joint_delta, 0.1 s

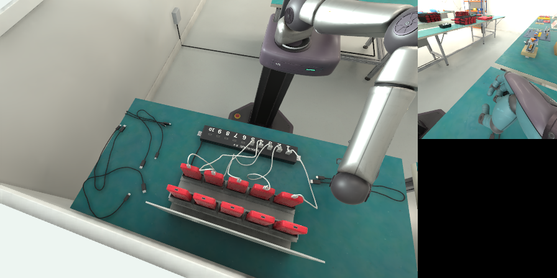R joints -37 69 -33 69 -112 -98 77, 448 266 121, -57 -10 -81, -24 97 5, 9, tips 18 30 107, 18 64 108, 7 43 74, -10 41 66, -21 39 59. Torso joints 743. Base. Camera 793 -87 754, -42 -18 -89, -29 96 -6

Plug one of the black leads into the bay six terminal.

R490522498444446477419501t500500500i500500500m500500499r500500499l500500500 B500500500
